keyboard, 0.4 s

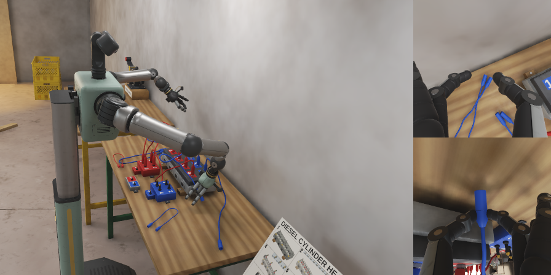R 54 972 1581, -30 93 22, -56 1 -83, 10, tips 0 -15 143, 23 88 140, 0 12 145, -23 88 141. L -86 730 2263, 71 70 2, -5 7 -100, 34, tips 0 26 145, 23 -101 131, 0 -25 147, -23 -102 129. Base. Camera 1026, 3 38 92, 100 -9 0

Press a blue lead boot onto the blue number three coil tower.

R> a1 r90 s20 i1 e5 j2 x10 index 0 -1 1 ring 0 -1 0
